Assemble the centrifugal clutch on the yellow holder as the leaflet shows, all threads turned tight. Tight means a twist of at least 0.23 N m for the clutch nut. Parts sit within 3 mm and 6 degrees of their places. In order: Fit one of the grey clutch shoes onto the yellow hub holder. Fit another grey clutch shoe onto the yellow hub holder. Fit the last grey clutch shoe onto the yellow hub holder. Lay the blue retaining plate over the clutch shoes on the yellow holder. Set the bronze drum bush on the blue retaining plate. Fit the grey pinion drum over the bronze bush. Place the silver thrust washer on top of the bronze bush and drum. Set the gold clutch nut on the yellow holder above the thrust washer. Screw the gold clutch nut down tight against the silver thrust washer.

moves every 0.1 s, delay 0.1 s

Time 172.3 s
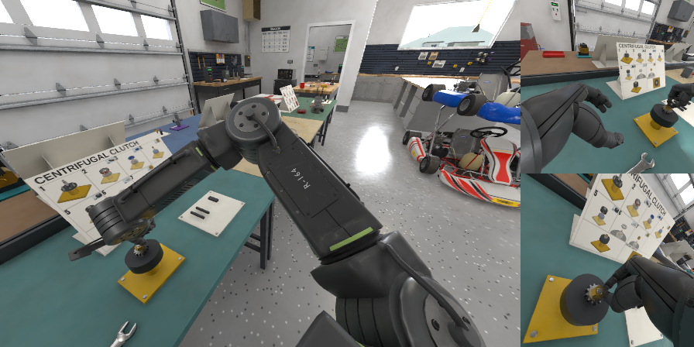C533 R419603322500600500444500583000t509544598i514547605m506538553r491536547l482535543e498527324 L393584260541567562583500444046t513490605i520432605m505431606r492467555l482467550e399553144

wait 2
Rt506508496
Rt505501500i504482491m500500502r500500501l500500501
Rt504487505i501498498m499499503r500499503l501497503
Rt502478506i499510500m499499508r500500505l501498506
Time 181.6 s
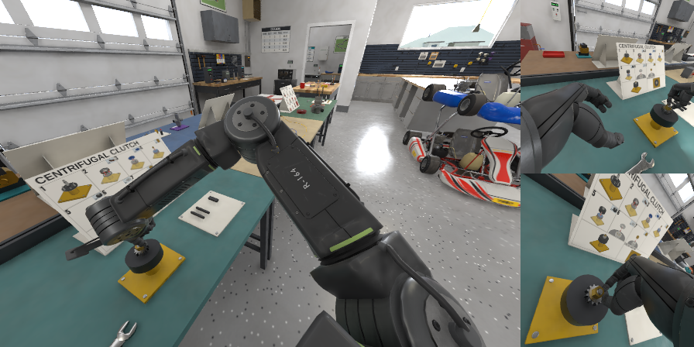C533 R419603322500600500444500583009t508525603i513556606m506536560r492534552l482534547e497526325 L393584261541567562583500444046t513490605i520432605m505431606r492467555l482467550e399553145

Rt505491501i500505500l501499502
Rt502498501i499500500m500500501l501499501
Rt500502501i499498500r500500501
Rt500503500
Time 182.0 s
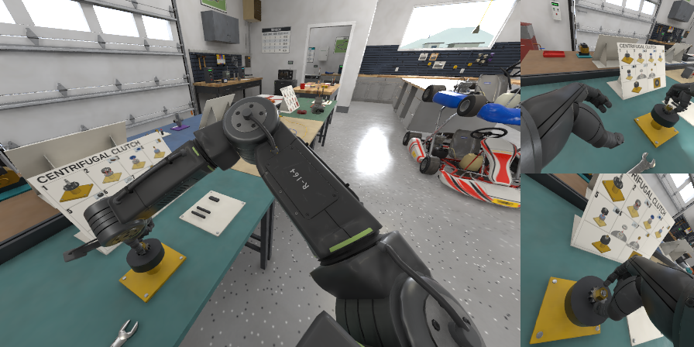C533 R419603322500600500444500583018t512518604i513561606m506536562r492534555l482532550e497526325 L393584261541567562583500444046t513490605i520432605m505431606r492467555l482467550e399553145

R501499499t500502500i500498499
R501497499
R501495500
R501494500
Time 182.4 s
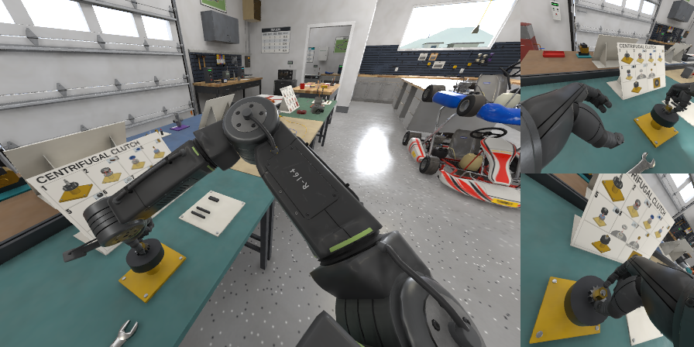C533 R419602322500600500444500583015t512520604i513559605m506536562r492534556l482532550e498526325 L393584261541567562583500444046t513490605i520432605m505431606r492467555l482467550e399553145

R501494500
R501495499
hold
hold
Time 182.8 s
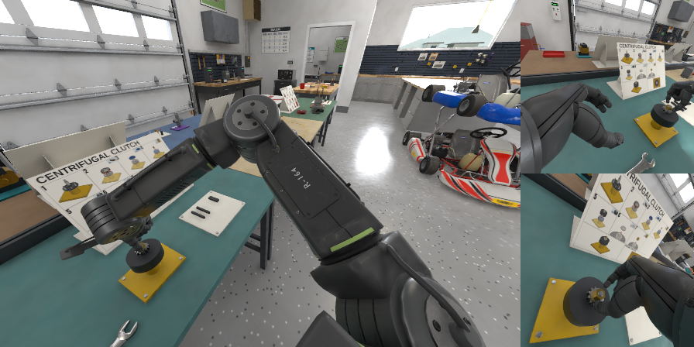C533 R419601322500600500444500583015t513520604i513559605m506536562r492534556l482532550e498526325 L393584261541567562583500444046t513490605i520432605m505431606r492467555l482467550e399553145

hold
hold
R501498500500496500500t500502500i500498500
R501497500500490500500t501509498i501490498m500500499r500500499l500501499
R501496500500477500500t500502500i500498500m499500500r499500500l500501500
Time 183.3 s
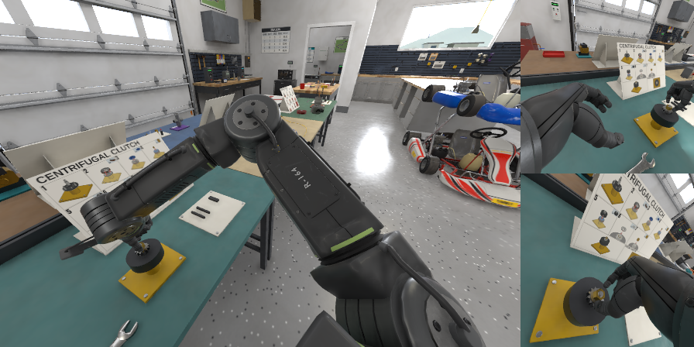C533 R419600322501600500439500580008t513524604i513553604m506536561r492534555l482533549e499526325 L393584261541567562583500444046t513490605i520432605m505431606r492467555l482467550e399553145

R501497500500464500500t501509498i501491498m500500499r500500499l500500499e523504515
R502500500499447500500t499497501i499504501m500500501r500500501l500500501
R502502501499435500500
R502505501499431501500i499506501l500500501
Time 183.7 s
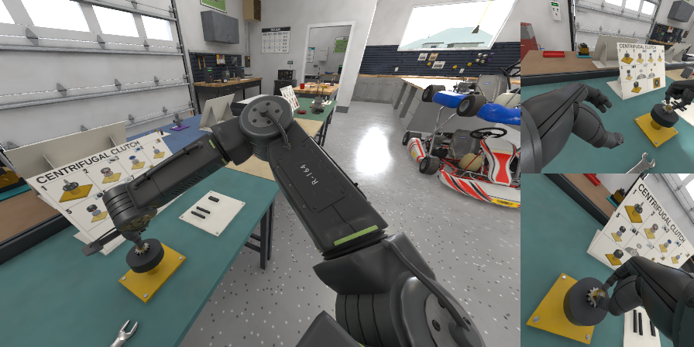C533 R419601321503600500407503535010t512523604i513555605m505536562r492534556l482533550e507528331 L393584261541567562583500444046t513490605i520432605m505431606r492467555l482467550e399553145

R500506502499432503500e523548525
R500506502499445504500t500499500e515554521
R500504502499464504500e509543514
Re504525507
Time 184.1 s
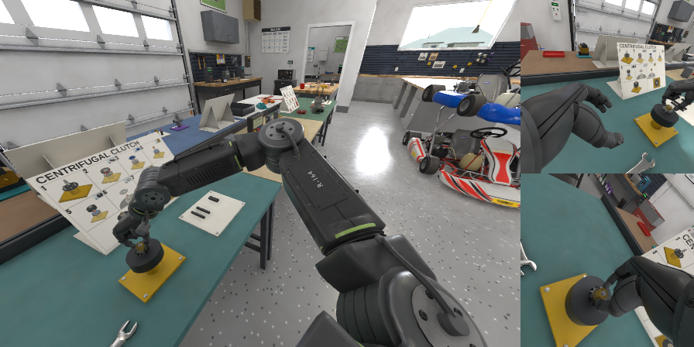C533 R418603321501600500402501481012t512522604i513557605m505536562r492534556l482533550e512542337 L393584261541567562583500444046t513490605i520432605m505431606r492467555l482467550e399553145

hold
hold
hold
hold
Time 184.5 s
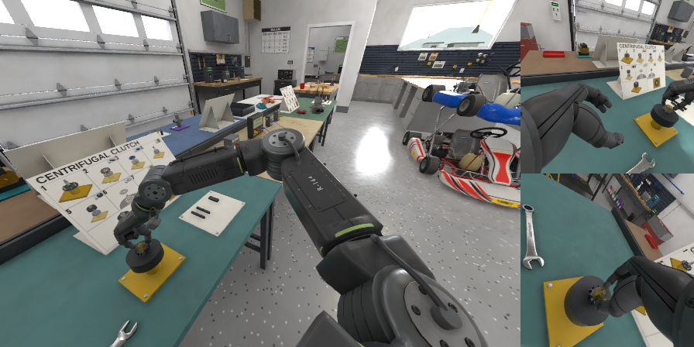C533 R418603322500600500403500477012t512522604i513557605m505536562r492534556l482533550e513544338 L393584261541567562583500444046t513490605i520432605m505431606r492467555l482467550e399553145

hold
Rt500505500i500495500
hold
Rt500505500i500495500
Rt500504500i500498500
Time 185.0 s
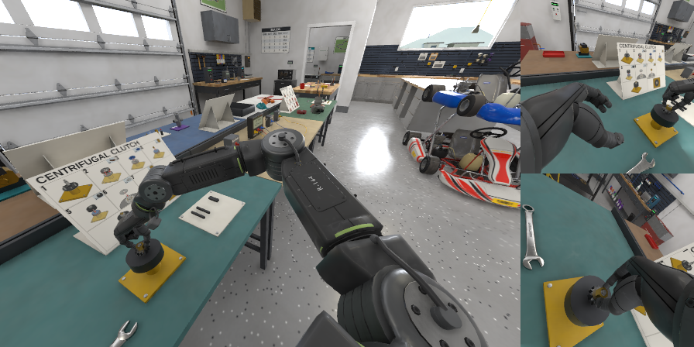C533 R418603322500600500403500477004t513527604i513552605m506536561r492534555l482533549e513544338 L393584261541567562583500444046t513490605i520432605m505431606r492467555l482467550e399553145

Rt501510497i502489496m500500499r500500499l500500499
Rt502521492i504478491m500500497r500500497l500500498
Rt504529486i506471485l501500498
Rm500500497r500500497l501500498
Ri506471485m500500497l501500498
Ri506471485r500500498
R501499499500501500500m500500497r500500498l500500498
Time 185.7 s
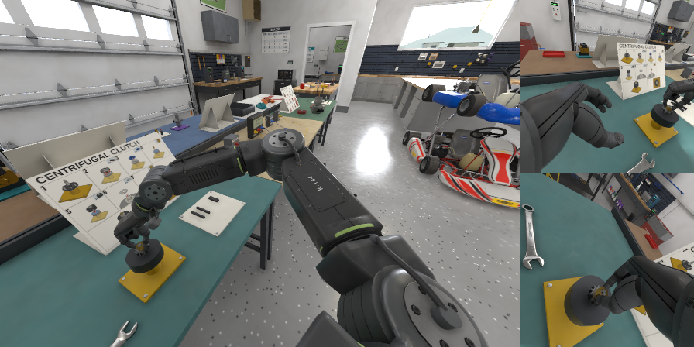C533 R418603322500600500403500477003t513528604i513551605m506536557r492534552l483533547e513544338 L393584261541567562583500444046t513490605i520432605m505431606r492467555l482467550e399553145

R501499500500503500500
R501499500500507500500t503528486m500500497r500500498l500500498
R501499500500514500500
R501499500500519500500
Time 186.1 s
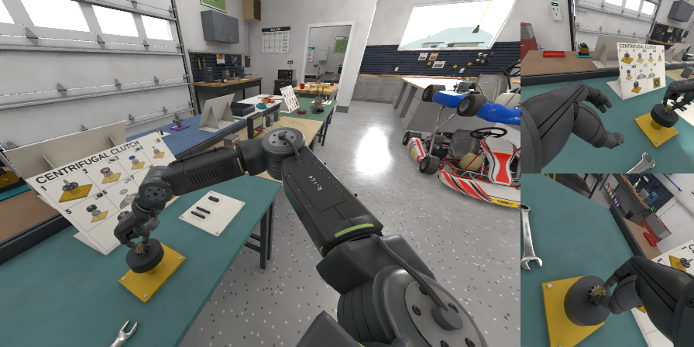C533 R418603322500600499401500484003t513528604i513551605m506537554r492533550l482533545e513543337 L393584261541567562583500444046t513490605i520432605m505431606r492467555l482467550e399553145

R502499500500522500500m500501499r500501498l500501499
R502499500500523500500
R502499500500524500500
R502499501501524500500
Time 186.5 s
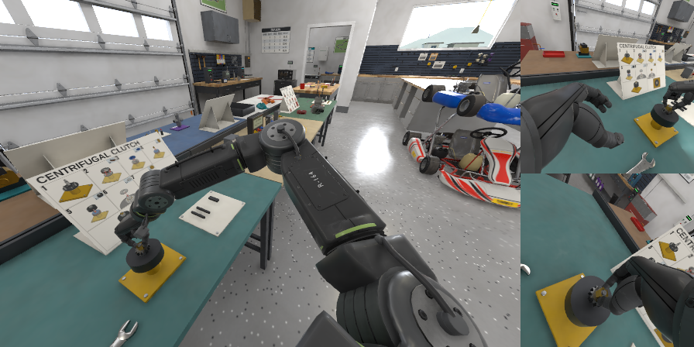C533 R418603322500600499400500508003t509528604i514551605m506537553r492534548l482534544e512538336 L393584261541567562583500444046t513490605i520432605m505431606r492467555l482467550e399553145

R502499501501524500500
R502499501501524500500t509528487m500500499r499501499l500501499e490489493
R502499501500525500500
R502499501500525500500t512528487i505473486
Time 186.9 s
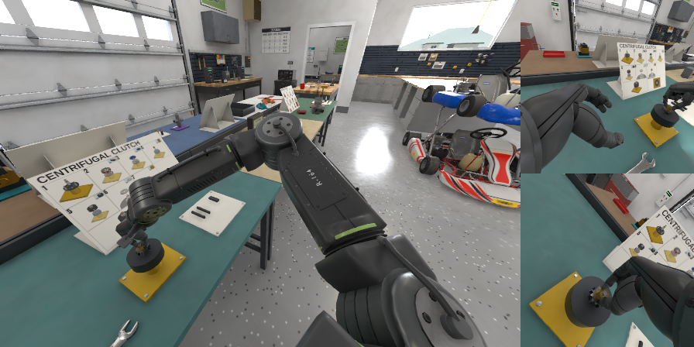C533 R418603322500600500406500533003t506528603i514550605m506537553r491535547l482535543e510535334 L393584261541567562583500444046t513490605i520432605m505431606r492467555l482467550e399554145

R503499502500525500500
R503499502500524500500t514528486r500501500
R504499502501524500500
R504499501501525500500t516529486e485495491
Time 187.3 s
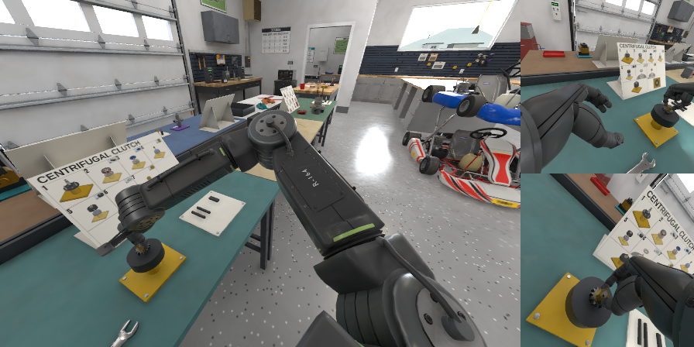C533 R418603322500600500419500558002t504529603i514549605m506537552r491536547l482535543e506533333 L393584261541567562583500444046t513490605i520432605m505431606r492467555l482467550e399554145

R504499501501525500500e484494490
R504499501500525500500t518529486e483494489
R504499501500525499500e483497490
R505499501500521499500t520529485e485499491
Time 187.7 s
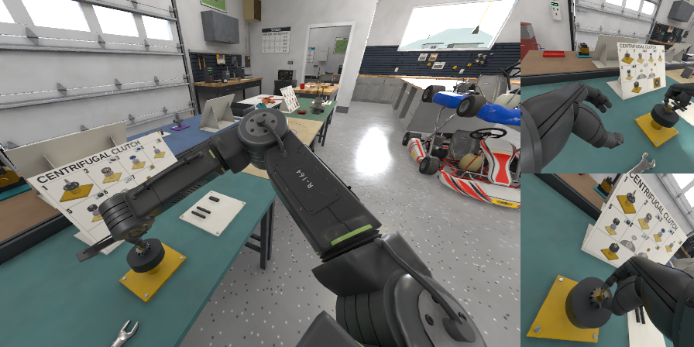C533 R418603322499600500434500575002t503529603i515549605m506537552r491536547l482535543e502532330 L393584261541567562583500444046t513490605i520432605m505431606r492467555l482467550e399553145

hold
R504498499500507500500
Rt514527486i505477488
R496498495t504524488i505478487
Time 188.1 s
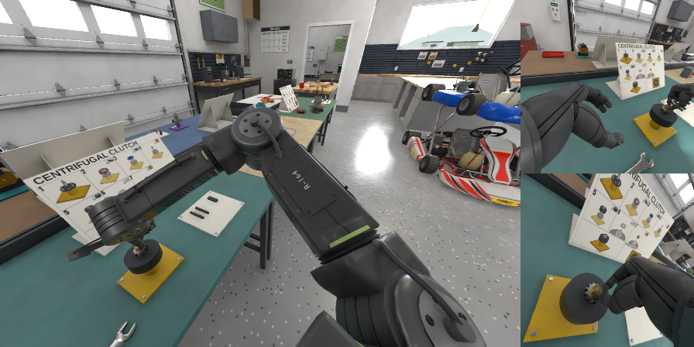C533 R419603322500600500444500583000t515534602i515541602m506537552r491536547l482535543e498531328 L393583260541567562583500444046t513490605i520432605m505431606r492467555l482467550e398553144

Rt502523489i504481489
hold
Rt505513493i503484491m500500501
Rt505500500i501497498m500498503r500500501l501499503
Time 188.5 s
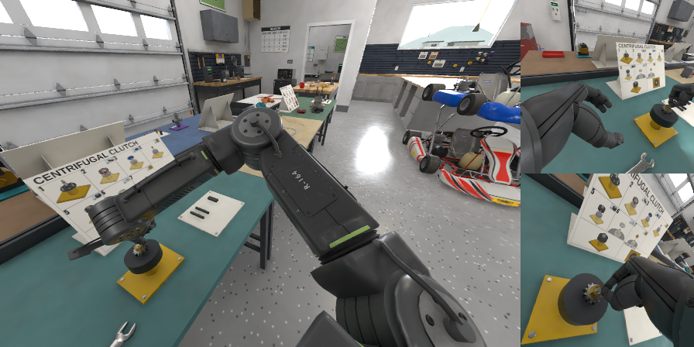C533 R419603323500600501444499583000t508542599i515541602m506537553r491536547l482535543e499531327 L393583260541567562583500444046t513490605i520432605m505431606r492467555l482467550e398553144

Rt504483504i499512502m500499505r500498506l501498506
Rt503479505i498517503m500500506r500499505l500499504
Rt504482504i498517502m500500504
Rt505488502r500500502l500500501
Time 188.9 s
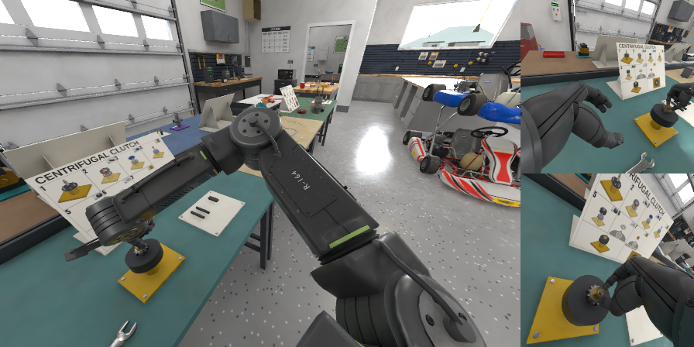C533 R419603322500600500444500583014t511521604i513559605m506536559r491535552l482533547e499531328 L393584261541567562583500444046t513490605i520432605m505431606r492467555l482467550e399553145

Rt503495501i500502500m499500502
Rt501499500m499501503r500500502l500500501
Ri500498500m500500502l500500501
Rt500502500m500500502r500500501l500500501
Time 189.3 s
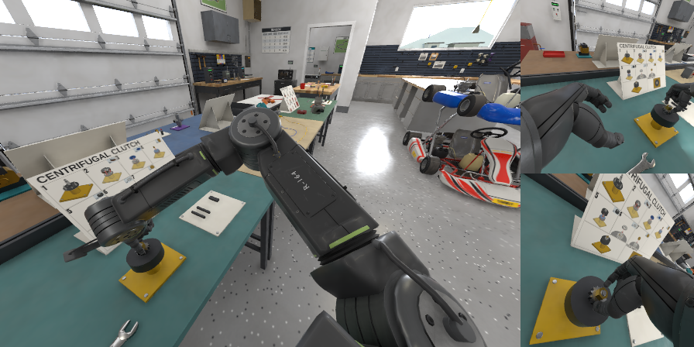C533 R419603322500600500444500583016t513519604i513560605m505536562r491535554l482533549e499531328 L393583261541567562583500444046t513490605i520432605m505431606r492467555l482467550e399553145

R501498499t499501500
R501497499r500499501
R501495500l501500501
R501493500
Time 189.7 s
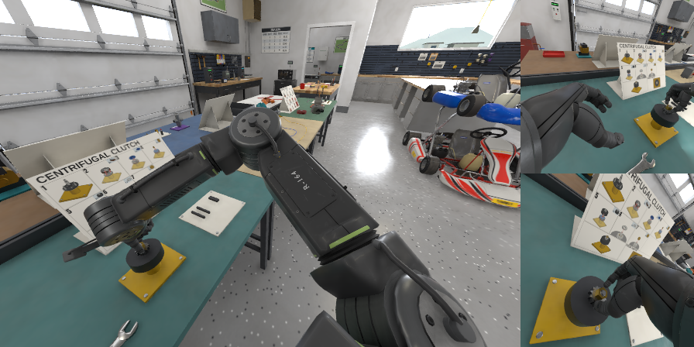C533 R419602322500600500444500583015t513520605i513559605m505536562r492534555l482533550e499531328 L393584261541567562583500444046t513490605i520432605m505431606r492467555l482467550e399553145

R501493500
hold
hold
hold
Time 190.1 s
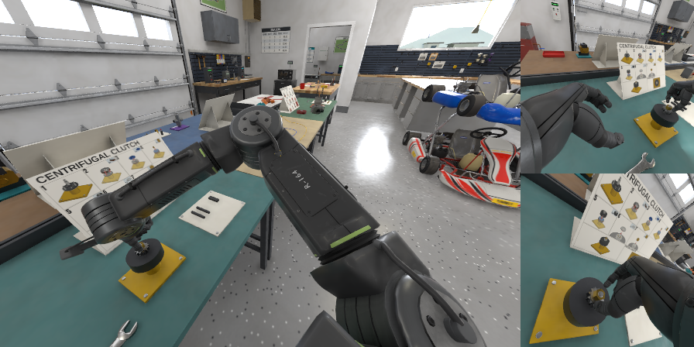C533 R419601322500600500444500583017t512519605i513560605m505536562r492534556l482533550e499531328 L393584261541567562583500444046t513490605i520432605m505431606r492467555l482467550e399553145

hold
Rt500498500i500501500
hold
Ri500501500
hold
R501497500
R502486500
R504475501499499501500
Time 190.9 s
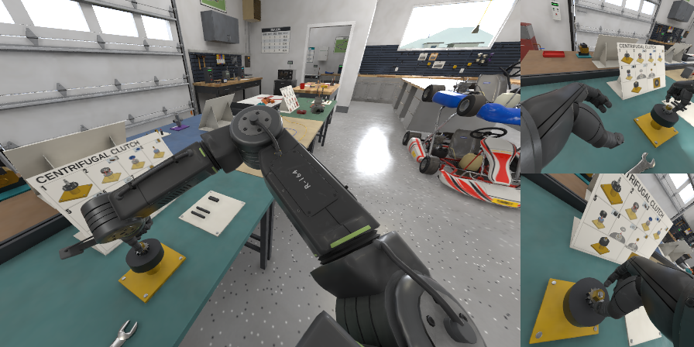C533 R419600322500600500444500583018t512518605i513561605m505536562r492534556l482533550e499530328 L393584261541567562583500444046t513490605i520432605m505431606r492467555l482467550e399553145

R513470504496495504500
R524471508494491508500e545491517
R533476512491487511500e562498524
R538480514489484513500e571506525
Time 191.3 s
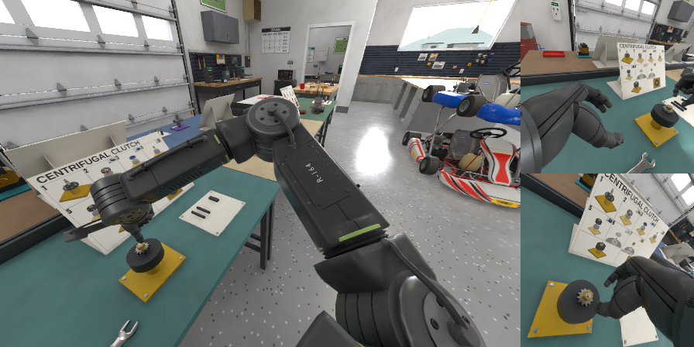C533 R425590324492599493436500577018t512518605i513561605m505536562r492534556l482533550e511527332 L393584261541567562583500444046t513490605i520432605m505431606r492467555l482467550e399554145

R540483515487483513500e575515523
R541485515486482513500e576520518
R541486515486482512500e573522512
R541486515485483512500
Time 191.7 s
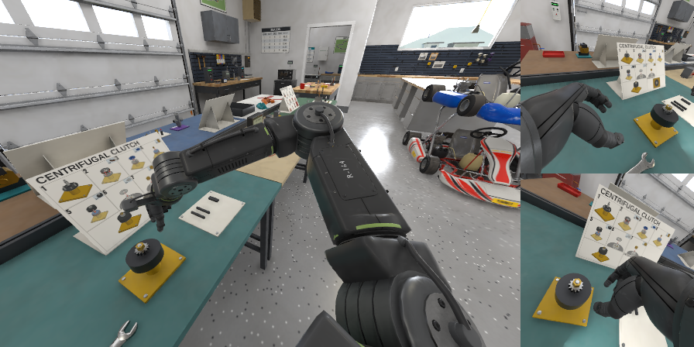C533 R435586327483596479424501565018t512518605i513561605m505536562r492534556l482533550e534532338 L393584261541567562583500444046t513490605i520432605m505431606r492467555l482467550e399553145

R540486516485483511500
R539486516484483511500
R535487515486485510500
R529489512488487508500
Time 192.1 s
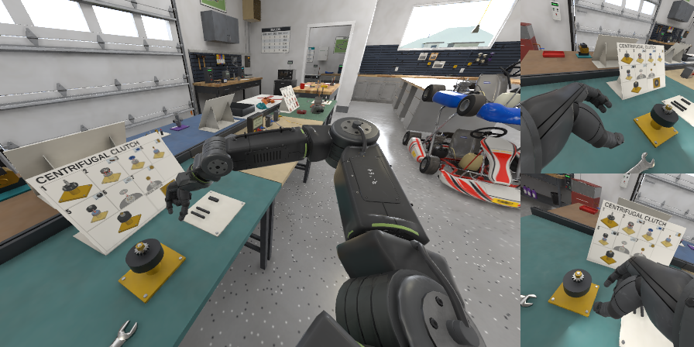C533 R448581332477588459413500549018t512518605i513561605m505536562r492534556l482533550e552540338 L393584261541567562583500444046t513490605i520432605m505431606r492467555l482467550e398553145

R519492508492491506500
R510495503495495503500
R504498501
hold
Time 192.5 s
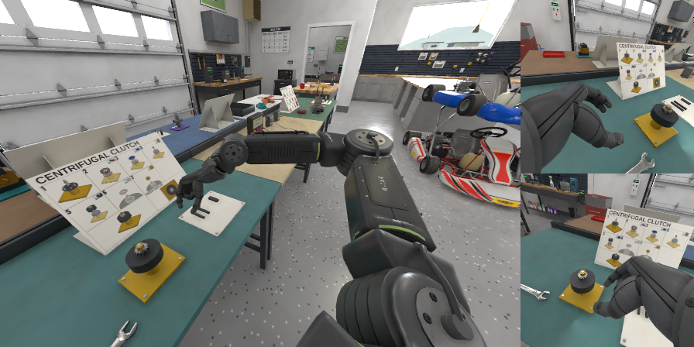C533 R451580333476585452410500544018t512518605i513561605m505536562r492534556l482533550e558544338 L393584261541567562583500444046t513490605i520432605m505431606r492467555l482467550e398553145

hold
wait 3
R501500499
R501501499
hold
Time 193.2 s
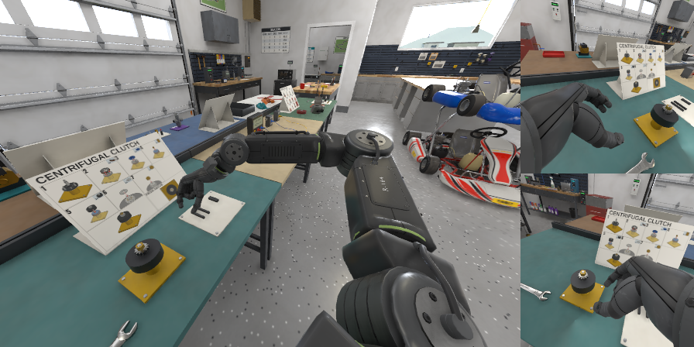C533 R451580333477585452410500544018t512518605i513561605m505536562r492534556l482533550e558544338 L393584261541567562583500444046t513490605i520432605m505431606r492467555l482467550e398553145

hold
hold
hold
hold
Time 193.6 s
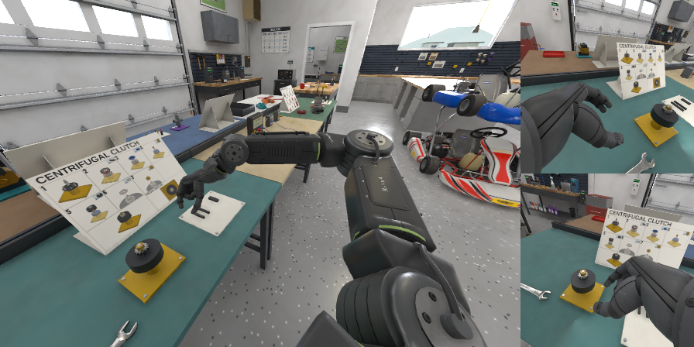C533 R451580333477585452410500544018t512518605i513561605m505536562r492534556l482533550e558545338 L393584261541567562583500444046t513490605i520432605m505431606r492467555l482467550e398553145

hold
hold
hold
hold
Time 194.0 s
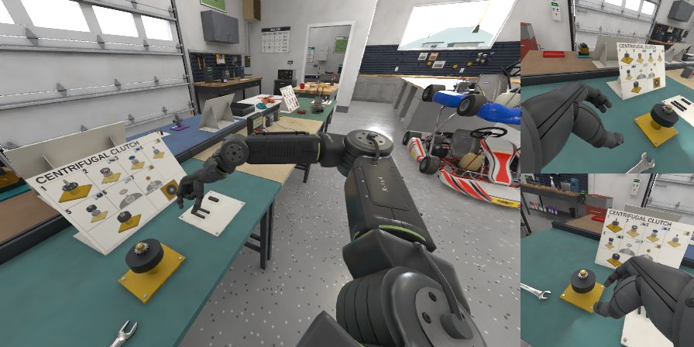C533 R451580333477585452410500544018t512518605i513561605m505536562r492534556l482533550e558545338 L393584261541567562583500444046t513490605i520432605m505431606r492467555l482467550e398553145

done
